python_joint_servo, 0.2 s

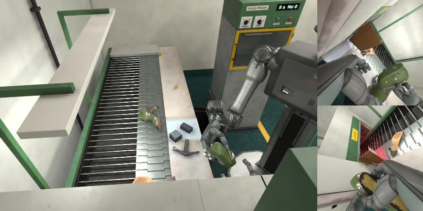R joints 29 -2 115 32 -80 97, 684 -15 303, 25 97 -5, 79 -23 -56, 48, tips 17 23 148, 25 90 149, 4 89 149, -15 87 145, -32 106 130. L joints 36 16 91 73 -86 68, 672 71 259, -33 -94 -13, -80 20 57, 95, tips 18 1 148, 25 -112 149, 5 -112 149, -15 -113 145, -33 -114 127. Torso joints 771. Camera 1209 329 1061, -41 -65 -64, -83 56 -4
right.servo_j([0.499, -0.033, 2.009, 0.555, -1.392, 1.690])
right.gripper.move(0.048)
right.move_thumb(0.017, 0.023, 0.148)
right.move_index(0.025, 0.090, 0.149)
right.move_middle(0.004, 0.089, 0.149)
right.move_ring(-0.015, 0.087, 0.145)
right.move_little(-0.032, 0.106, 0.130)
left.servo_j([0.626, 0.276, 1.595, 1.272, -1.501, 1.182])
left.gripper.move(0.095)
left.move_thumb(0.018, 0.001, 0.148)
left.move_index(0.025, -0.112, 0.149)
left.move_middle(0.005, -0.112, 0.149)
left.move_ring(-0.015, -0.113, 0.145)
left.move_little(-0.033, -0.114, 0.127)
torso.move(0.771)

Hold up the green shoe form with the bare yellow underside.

right.servo_j([0.501, -0.032, 2.011, 0.555, -1.396, 1.695])
right.gripper.move(0.033)
right.move_thumb(0.021, 0.055, 0.140)
right.move_index(0.024, 0.071, 0.145)
right.move_middle(0.005, 0.078, 0.146)
right.move_ring(-0.014, 0.081, 0.144)
left.servo_j([0.638, 0.266, 1.589, 1.261, -1.520, 1.155])
left.gripper.move(0.094)
left.move_thumb(0.018, 0.000, 0.148)
left.move_index(0.025, -0.111, 0.149)
left.move_middle(0.005, -0.110, 0.149)
left.move_ring(-0.015, -0.111, 0.145)
left.move_little(-0.033, -0.111, 0.129)
